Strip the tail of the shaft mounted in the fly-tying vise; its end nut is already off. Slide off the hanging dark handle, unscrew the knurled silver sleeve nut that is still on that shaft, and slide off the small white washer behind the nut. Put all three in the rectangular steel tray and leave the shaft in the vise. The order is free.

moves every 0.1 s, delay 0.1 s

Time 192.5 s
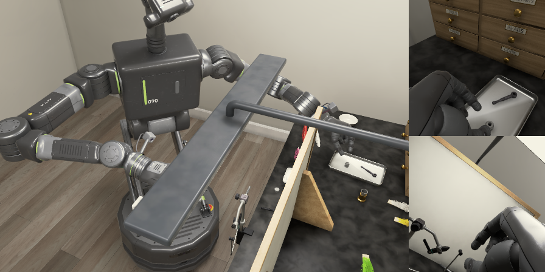C538 R489658393560576475568436464005t515532625i516561626m507544575r490540566l478539559e368640430 L622692480526580446410500456012t515473624i515433626m506457574r490459566l479461560e574677569

hold
Lt500501500i500499500
Lt500507502i499491502
Lt500520503i499481502
Lt500528501i499470500
Lt500529498i500472497
Lt500522496i501480496
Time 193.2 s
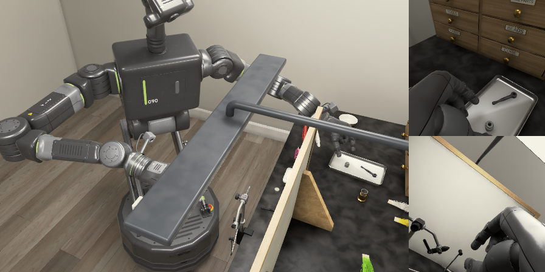C538 R490658393560576475568436464005t515532625i516561626m507544575r490540566l478539559e368640430 L622692480526580446410500456048t515495627i514408627m506457574r490459566l479461560e574677569

hold
hold
hold
L492489506498503501500t500495501i500504501
L483479510495506502500t500489502i500510502
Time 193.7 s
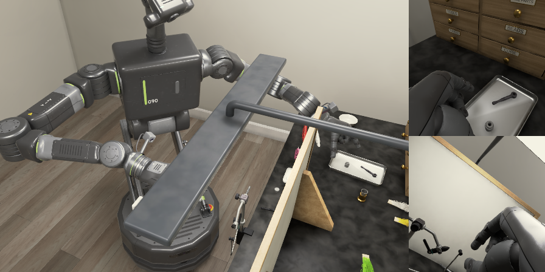C538 R490658393560576475568436464005t515532625i516561626m507544575r490540566l478539559e368640430 L622692480526580446410500456071t515512623i515394624m506457574r490459566l479461560e574678570

L471474512492510504500t500487501i500512501
L463477509491513506500t500489499i500514496
L459480504492515508500t500490493i500512491
L459482499492516509500t500489487i500512484e488509508
L459483495492517510500t501489484i501511486
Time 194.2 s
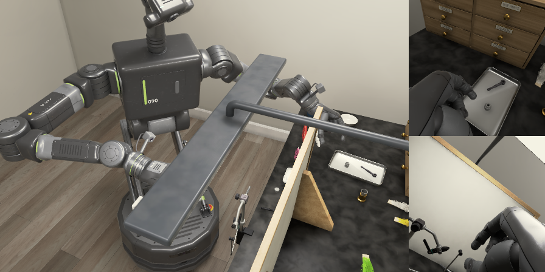C538 R489658394560576475568436464005t515532625i516561626m507544575r490540566l478539559e367640430 L605681483506574433404486476042t515493621i515416619m506457574r490459566l479461560e566684577

L459485491493517509500t501491488i501510492
L460486488493517509500t501489493i501510497
L460486485493517509500t501490498i501511500
L461486482493517509500t501489499i501512500
L460487479492517509500t501492500i501505500
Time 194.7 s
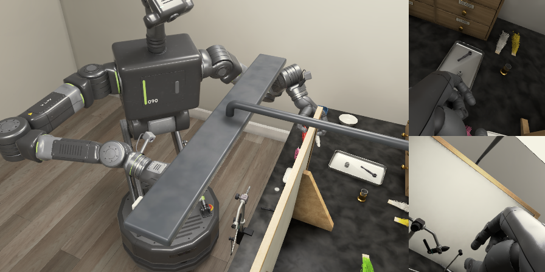C538 R489658394560576475568436464005t515532625i516561626m507544575r490540566l478539559e368640430 L584674477474563427405469507017t517477607i517433608m506457574r490459566l479461560e565687574

L459487476491517509500i501505500e505500489
L458488473491517509500t500495500e506500487
L457489470490516507500t499504499i500503499e507501483
L457490466489514507500t500501499i501505498m500500498r500500498l500500499e506505478
L457491463487512506500t501499500i500500499m500500501r500501500l500500501
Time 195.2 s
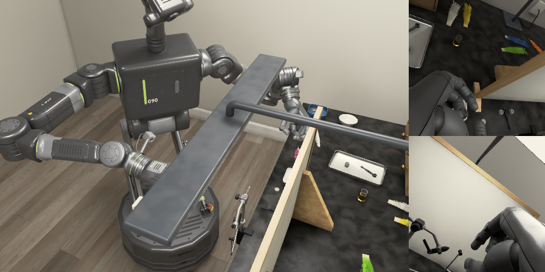C538 R489658394560576475568436464005t515532625i516561626m507544575r490540566l478539559e368640430 L562668464445546430417460539008t517471606i518439608m506457574r490459566l479461560e568688566

L459492461486509504500t501497500i500499500m500500501l500500501
L461497459484505502500t500497500i499498501r500500501
L464499458483501501500t500499499i500502500m500500499r500500499l500500499
L468502460482497500500t500498500i500500501m500499500r500499500l500500499
L473505463481493498500
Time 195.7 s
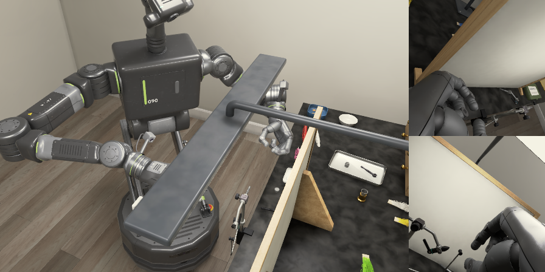C538 R489658393559577475568436464005t515532625i516561626m507544575r490540566l478539559e368640430 L542665443435524428424469557004t518468606i518440608m506457574r490460565l478461560e561699550

L479508469482489497500i500499500m500500501r500500501
L484509474483487496500
L487510477484486496500
L489511478485486496500
L491510479486487497500e438517490
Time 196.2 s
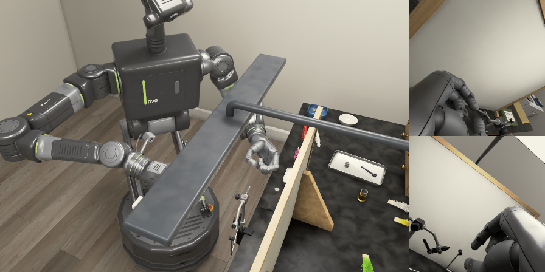C538 R489658393560576475568436464005t515532625i516561626m507544575r490540566l478539559e367640430 L533668427452503413413490548003t518467606i518439608m506457575r490460566l478461559e530715542

L491509479488489497500e450510489
L490507479492493498500e469504485
L490503480e486501484
L494500488e497499488
L498499496500499500500e500500495
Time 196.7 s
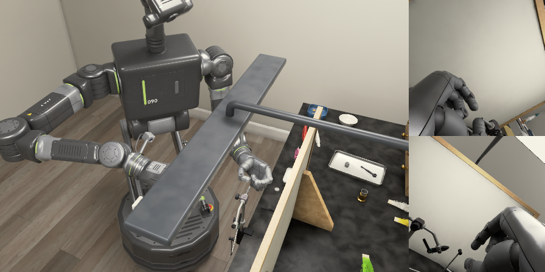C538 R489658393560576475568436464005t515532625i516561626m507544575r490540566l478539559e367640430 L529672416463492407407500537003t518467606i518439608m506457575r490460566l478461559e516718535

hold
hold
hold
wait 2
L502499502
hold
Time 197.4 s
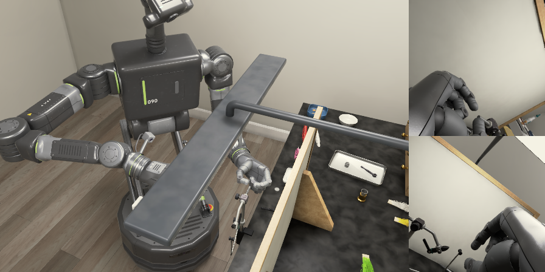C538 R489658393560576475568436464005t515532625i516561626m507544575r490540566l478539559e367640430 L529672416464492407407500536003t518467606i518439608m506457575r490460566l478461559e517718535

hold
hold
L498500496t500501500i500499500
L496500490e501499491
L494499487e503498488
L494499487e503498488
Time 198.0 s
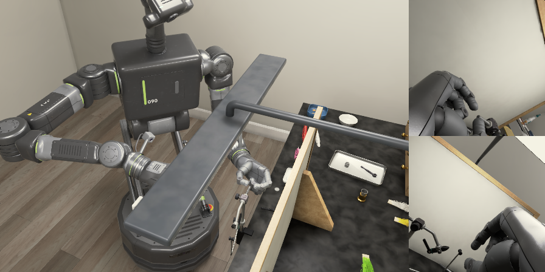C538 R489658393560576475568436464005t515532625i516561626m507544575r490540566l478539559e367640430 L528672413464492407407500536004t518467606i518439608m506457575r490460566l478461559e517717532

L494499488e500499488
L494499489e501499489
L495499491e502498491
L496499493e503498493
L498499495e505498495
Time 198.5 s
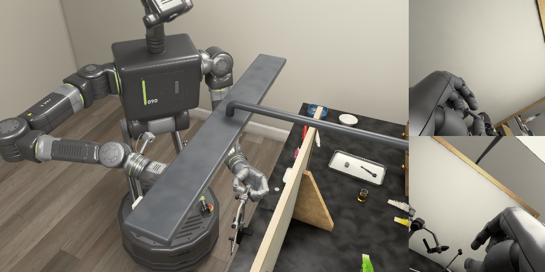C538 R489658393560576475568436464005t515532625i516561626m507544575r490540566l478539559e367640430 L525672407464492407407500536005t518467606i518438608m506457575r490460566l478461559e518717527

L499500498e506499497
L500499500e505500499
hold
hold
hold
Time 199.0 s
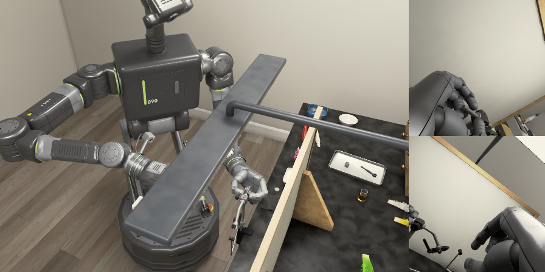C538 R489658393560576475568436464005t515532625i516561626m507544575r490540566l478539559e367640430 L524672406464492407407500536005t518468606i518438608m506457575r490460566l478461559e520716527

L501498500e506499499
Le507498499
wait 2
Lt500500501
hold
Li500505500
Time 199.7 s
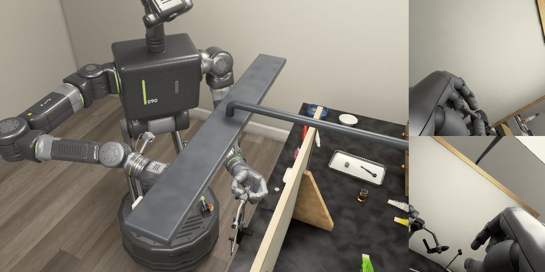C538 R489658393560576475568436464005t515532625i516561626m507544575r490540566l478539559e367640430 L524672406464492407407500536006t517468607i518438608m506457575r490460566l478461559e521716527

Lt500499500
Li500505500
Li500501500
Lt501496498i501502498m500500499r500500499
Lt501494497i501504497m500500497r500500497l501499498
Lt501493496i501506496
Lm500500497r500500497l501499497
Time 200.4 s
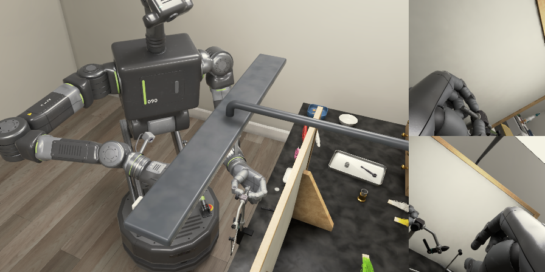C538 R489658393560576475568436464005t515532625i516561626m507544575r490540566l478539559e368640430 L524672406464492407407500536004t517468607i519441608m506457573r490460564l479460558e521716527

Li501505498m500500497r500500497
Lm500500497l500500498
Li501506497m500500497r500500497l500500498
hold
Lm500500497r500499497l500499498
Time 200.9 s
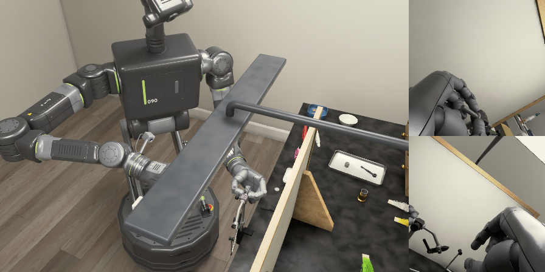C538 R489658393560576475568436464005t515532625i516561626m507544575r490540566l478539559e367640430 L524672406464492407407500536003t517467607i519442607m506457568r490460560l479460555e521716527

hold
L501498501m500500497r500499497l500499498
Le507499500
L502498502
Lm500499498r500499499l500499499e511498501
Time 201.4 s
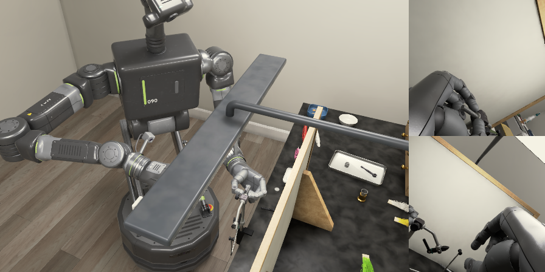C538 R489658393560576475568436464005t515532625i516561626m507544575r490540566l478539559e368640430 L524672406464492407407500536003t517467607i518442608m506457564r490459557l478459552e523716527

L502499503e511498501
L503498504m500499499r500499499l500500499e512498502
L503498504r499499499e509499502
Lt500496499i500503499e505499501
Lt500498500i500501500
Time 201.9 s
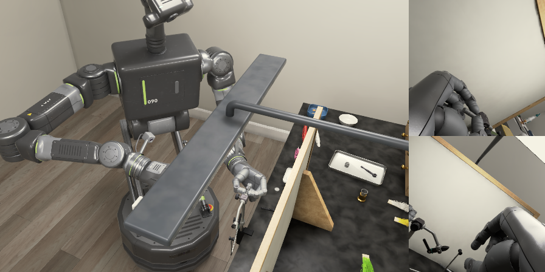C538 R489658393560576475568436464005t515532625i516561626m507544575r490540566l478539559e367640430 L525672407464492407407500536000t518464605i519446606m506455563r490458556l478458551e527715528

Lt500499501i500500501m500500501r500500501l501500501
hold
Lt500500499i500500499m500500501r501500500l500500501
Lt500501499m500500499r500500499l500500499
Lt500502499i500498499m500500499
Lt500503500
Lt500503500i499497500
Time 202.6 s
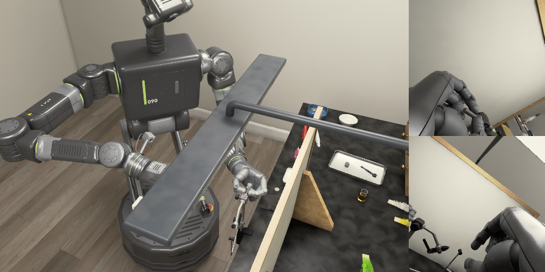C538 R489658393560576475568436464005t515532625i516561626m507544575r490540566l478539559e367640430 L525672407464492407407500536001t517466605i519444606m506455563r490458556l478458551e528715528

Li499495501m500501503r500501502l500501502
Lt500501501i499495502m500501507r500502506l500501503
Lt500501501m500502507r500500505l501502506
Li500498501m500500506r500501503l501501504
Li500499500m500499505r500500502
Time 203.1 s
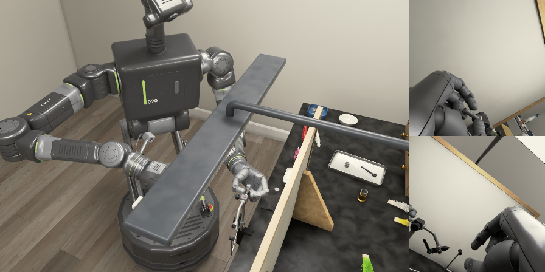C538 R489658393560576475568436464005t515532625i516561626m507544575r490540566l478539559e367640430 L525672407464492407407500536005t517468606i518438608m506457570r490459561l478460556e528715528

Lr500500502l500500502
Lm500500502r500500502
Lt500499500i500501500m500500501r500501504l501501503
L499499500r500501503
L498500499t500500501e503499498
L497501498e506498497
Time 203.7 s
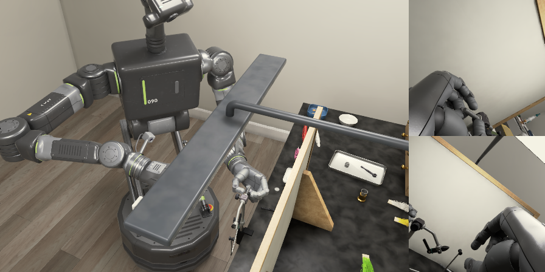C538 R489658393560576475568436464005t515532625i516561626m507544575r490540566l478539559e367640430 L525672407464492407407500536005t517468606i518438608m507456574r490460565l479461559e528715527

L499500498t500499500e508498497
Lt500499500e505498498
hold
hold
hold
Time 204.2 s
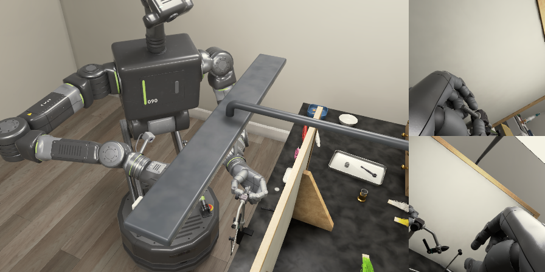C538 R489658393560576475568436464005t515532625i516561626m507544575r490540566l478539559e367640430 L524672406464492407407500536005t517468607i518438608m507456574r490460566l479461560e530714527

L500500501
hold
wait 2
Lt500496500i500505500
hold
Lt500501500i500505500
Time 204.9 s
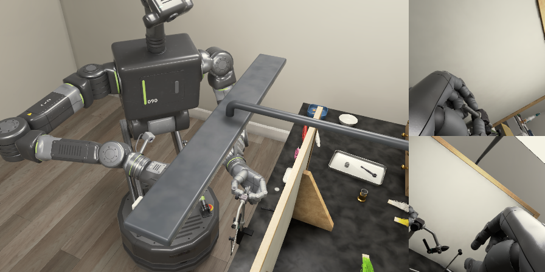C538 R489658393560576475568436464005t515532625i516561626m507544575r490540566l478539559e367640430 L524673406464492407407500536003t517467607i518440608m507456574r490460566l479461560e530714527

Lt500499499i500502499
Lt501496497i501503497m500500499r500499499l500499498
Lt501493496i501505496m500500497r500500497l500500497
Ll501500497
Li501505498m500500497r500500497l501500497
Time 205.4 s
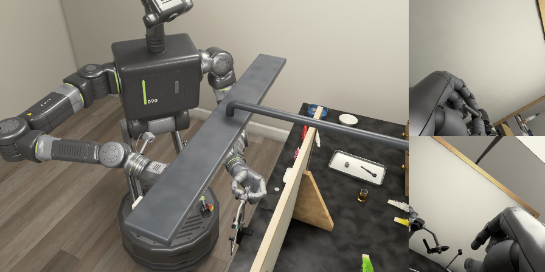C538 R489658393560576475568436464005t515532625i516561626m507544575r490540566l478539559e367640430 L524673406464492407407500536002t517466606i518442607m507456571r490460563l479461557e530714527

Lm500500497r500500497
Lm500500497r500500497l500500498
Lm500500497r500500497l500500498
Lt501494498m500500497l500500498
L500499501i501506497m500500497r500499497l500499498
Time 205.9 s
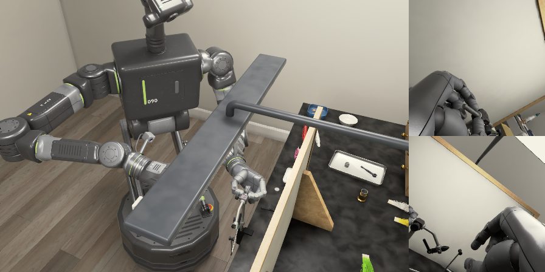C538 R489658393560576475568436464005t515532625i516561626m507544575r490540566l478539559e367640430 L524673406464492407407500536002t517466606i519442608m507456567r490460559l479461554e529714527

Lm500500497l500499498
L501499502m500500497
Lm500499498r499499499l500499499
Ll500499499
Lt501494497i501506497r500499499
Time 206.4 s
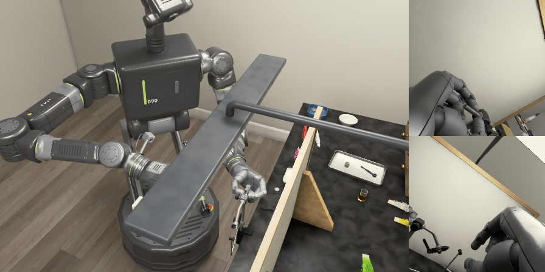C538 R489658393560576475568436464005t515532625i516561626m507544575r490540566l478539559e367640430 L524673406464492407407500536001t518465606i519442608m507456563r490459557l478459551e530714528

Lr500498499
Lt501494497l500499500
hold
L501499502
hold
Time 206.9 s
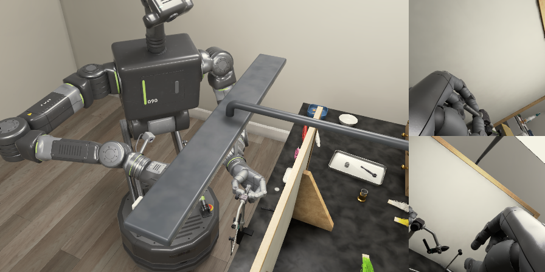C538 R489658393560576475568436464005t515532625i516561626m507544575r490540566l478539559e367640430 L525673406464492407407500536001t518465606i518442608m507455563r490457556l478458551e530714528

L501499503
L501499503
L501499504
L502498505
L502498506
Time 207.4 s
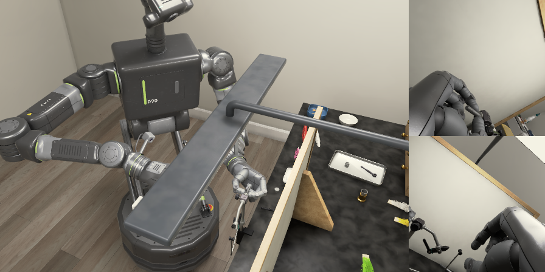C538 R489658393560576475568436464005t515532625i516561626m507544575r490540566l478539559e367640430 L525673408464492407407500536001t518465606i518442608m507455563r490457556l478458551e530714529

L503498507
L503498508
L504498509
L504498509
L503498507
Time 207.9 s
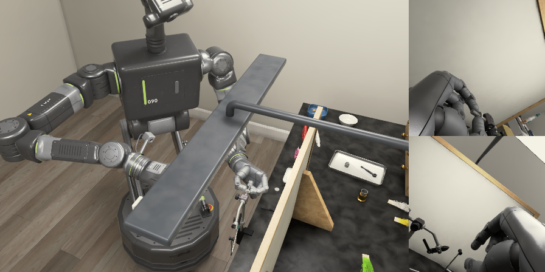C538 R489658393560576475568436464005t515532625i516561626m507544575r490540566l478539559e367640430 L527673411464492407407500536001t518465606i518442608m507455563r490457556l478458551e532714532

L502499505
L501499503
hold
hold
L501499503
L502499504t500496498i501505497
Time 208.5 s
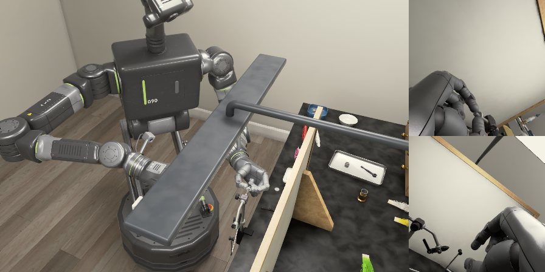C538 R489658393560576475568436464005t515532625i516561626m507544575r490540566l478539559e367640430 L527673412464492407407500536001t518465606i518442608m507455563r490457556l478458551e532714533

L502499505i501504498
L502499505
L502498505t500497498r500500501l501501500
L502498505t500497499m500500501l501501501
L503498507
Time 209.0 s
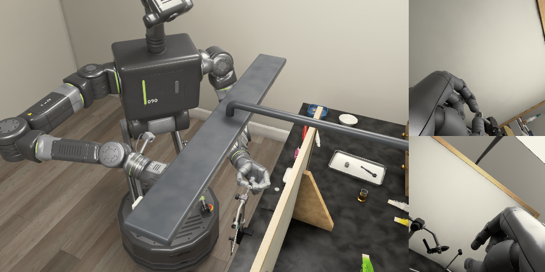C538 R489658393560576475568436464005t515532625i516561626m507544575r490540566l478539559e367640430 L528672414464492407407500536001t517465606i519443608m507455563r490457557l478459551e533714535

L504498510m500500502r500501501
L507496517502503500500i500503499l500500501e523492516
L509493524504506499500e541484522
L511490530507510498500r500500501
L512488533509514498500m500500501
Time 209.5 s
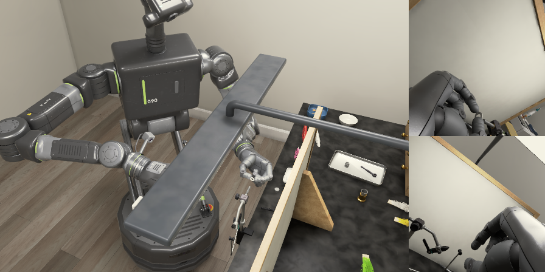C538 R489658393560576475568436464005t515532625i516561626m507544575r490540566l478539559e367640430 L532670424457497410410499543001t517465606i518443608m507455565r490458558l478459553e548708544

L516486537510516497500
L519487539511516497500
L519489535510512497500
L519491530509509497500e534433538
L519494527508506496500e521439534
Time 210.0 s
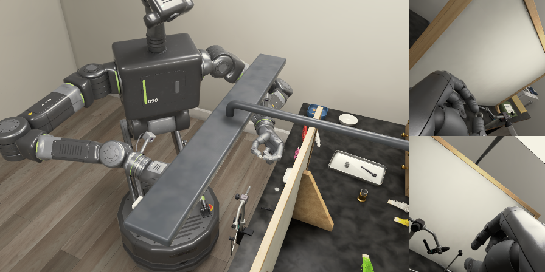C538 R489658394560576475568436464005t515532625i516561626m507544575r490540566l478539559e367640430 L540666442438515423422493562001t517465606i518443608m507455566r490458558l478459553e577675565

L519494525507505496500e512445532
L519496523507503497500e504458529
L521497522506502497500e496472528
L523499523507501496500e490485527
L531499526508498495500e485491530
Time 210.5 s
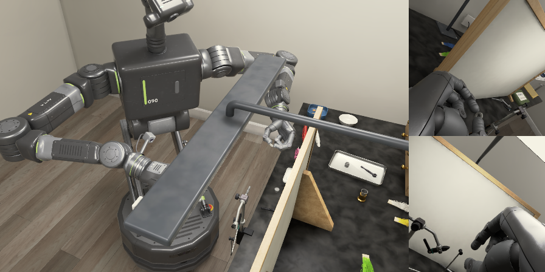C538 R489658393560576475568436464005t515532625i516561626m507544575r490540566l478539559e368640430 L551665454435528429425490565001t517465606i518443608m507455566r490458558l478459553e578655580

L540501531510496494500e481496533
L546504531511494493500e480505528
L547507529510492492500
L547510524510490492500
L549512521510489492500
